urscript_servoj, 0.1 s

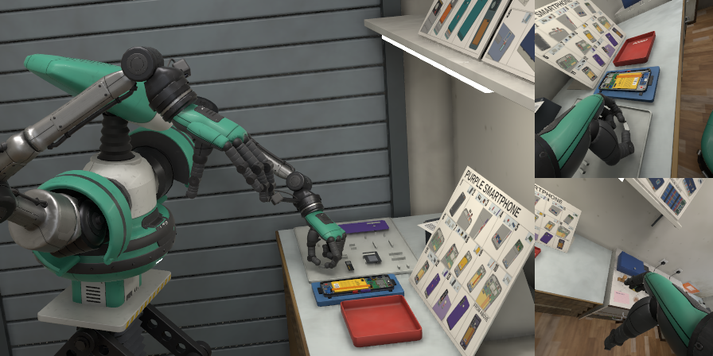R joints 20 118 20 94 -65 83 -167, 415 -413 1301, 0 0 -100, 100 0 0, 96, tips 15 -12 123, 21 106 124, 4 106 125, -13 107 122, -28 104 102. L joints 37 102 -58 119 116 -28 -28, 381 340 869, -8 -16 -98, -86 51 -1, 8, tips 18 -30 107, 18 -61 108, 7 -44 67, -10 -41 60, -21 -40 54. Torso joints 256. Base. Camera 797 -1554 1650, -26 93 -27, 96 25 -9
servoj([0.3491, 2.0517, 0.3556, 1.6418, -1.1363, 1.4543, -2.9140]) # right
rq_move(0) # right
set_thumb([0.015, -0.012, 0.123]) # right
set_index([0.021, 0.106, 0.124]) # right
set_middle([0.004, 0.106, 0.125]) # right
set_ring([-0.013, 0.107, 0.122]) # right
set_little([-0.028, 0.104, 0.102]) # right
servoj([0.6377, 1.7867, -1.0061, 2.0793, 2.0306, -0.4945, -0.4922]) # left
rq_move(234) # left
set_thumb([0.018, -0.030, 0.107]) # left
set_index([0.018, -0.061, 0.108]) # left
set_middle([0.007, -0.044, 0.067]) # left
set_ring([-0.010, -0.041, 0.060]) # left
set_little([-0.021, -0.040, 0.054]) # left
set_torso([0.256])
set_base([0.000, 0.000, 0.0000])

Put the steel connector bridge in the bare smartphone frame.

servoj([0.6043, 1.8212, -0.9701, 2.1506, 1.8282, -0.4429, -0.4137]) # left
rq_move(242) # left
set_thumb([0.018, -0.032, 0.105]) # left
set_index([0.019, -0.058, 0.107]) # left
set_base([0.000, 0.000, -0.0001])
